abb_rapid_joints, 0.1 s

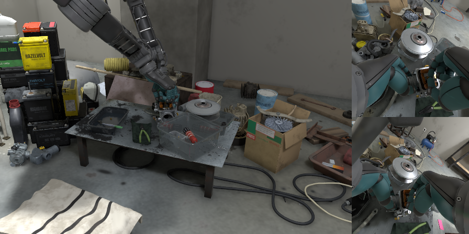R joints 44 0 -102 57 12 -69 113, 476 26 96, 0 0 -100, 93 -37 0, 0, tips 17 38 107, 19 54 108, 6 43 74, -10 40 66. L joints 57 16 -135 52 51 9 120, 477 65 59, -28 -70 -66, -89 -8 46, 17, tips 15 -24 124, 15 -68 126, 7 -45 63, -10 -43 56. Torso joints 9. Base. Camera 459 -1126 639, 4 89 -46, 100 -4 2
T_ROB_R: MoveAbsJ [44.5,0.4,-102.2,57.4,12.4,-68.6,113.2], vmax, fine, tool0;
T_ROB_R: g_MoveTo 0.0;
T_ROB_R: Set_thumb [17.1,38.0,106.8];
T_ROB_R: Set_index [18.7,53.9,108.4];
T_ROB_R: Set_middle [6.2,43.3,73.9];
T_ROB_R: Set_ring [-9.8,40.2,65.7];
T_ROB_L: MoveAbsJ [57.2,15.9,-134.5,52.2,50.6,8.6,119.6], vmax, fine, tool0;
T_ROB_L: g_MoveTo 17.0;
T_ROB_L: Set_thumb [14.7,-24.3,124.0];
T_ROB_L: Set_index [14.7,-67.5,125.6];
T_ROB_L: Set_middle [6.8,-45.2,63.0];
T_ROB_L: Set_ring [-9.9,-42.7,56.1];
Set_torso [9.5];
Set_base [0.0,0.0,0.0];

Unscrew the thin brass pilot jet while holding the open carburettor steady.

T_ROB_R: MoveAbsJ [44.4,0.3,-102.2,57.4,12.4,-68.6,113.3], vmax, fine, tool0;
T_ROB_R: Set_thumb [17.1,42.0,106.8];
T_ROB_R: Set_index [18.6,54.2,108.2];
T_ROB_R: Set_middle [6.6,43.4,74.0];
T_ROB_R: Set_ring [-9.9,40.6,65.8];
T_ROB_L: MoveAbsJ [57.1,16.0,-134.5,52.3,50.6,8.6,119.6], vmax, fine, tool0;
T_ROB_L: g_MoveTo 2.0;
T_ROB_L: Set_thumb [15.0,-34.4,121.6];
T_ROB_L: Set_index [15.4,-60.7,124.2];
T_ROB_L: Set_middle [6.8,-44.7,63.4];
T_ROB_L: Set_ring [-9.9,-42.8,56.4];
